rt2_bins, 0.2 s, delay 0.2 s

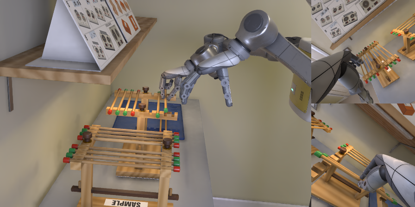R 642 -67 308, 20 1 -98, 98 2 20, 0, tips 17 38 134, 17 60 136, 7 48 72, -11 45 63. L 519 432 460, 0 0 -100, -100 0 0, 104, tips 9 10 133, 25 -112 135, 6 -113 135, -11 -113 131. Base. Camera 615 1404 755, 4 -95 -31, -100 -7 6

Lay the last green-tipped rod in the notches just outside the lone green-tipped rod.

0 128 128 128 128 128 128 255 128 128 128 128 128 128 128 128 128 128 128 128 128 128 128 128 128 128 0 128 128 128 128 128 128 128 128 128 128 128 128 128 128 128
